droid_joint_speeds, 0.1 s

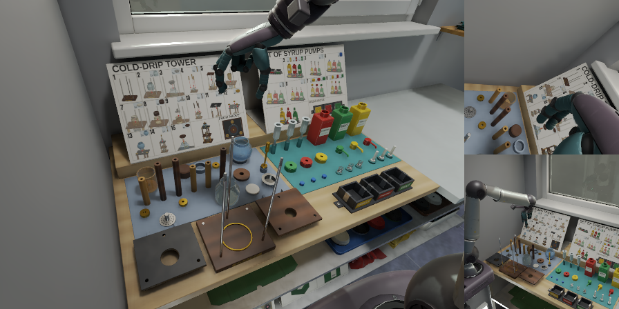R joints 21 17 7 96 40 56 -84, 536 -11 1160, 2 2 -100, 64 77 3, 66, tips 15 7 124, 24 87 125, 6 88 125, -10 40 66, -21 39 60. Torso joints 748. Base. Camera 93 226 1383, 69 -36 -63, -41 -91 6

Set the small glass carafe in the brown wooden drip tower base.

[0.09, 0.19, 0.10, 0.09, 0.14, -0.08, -0.52, 0.31, 0.000, 0.000, 0.000, 0.000, 0.000, 0.000, 0.000, 0.000, 0.000, 0.000, 0.000, 0.000, 0.000, 0.000, 0.000, 0.000, 0.000, 0.000, 0.00]
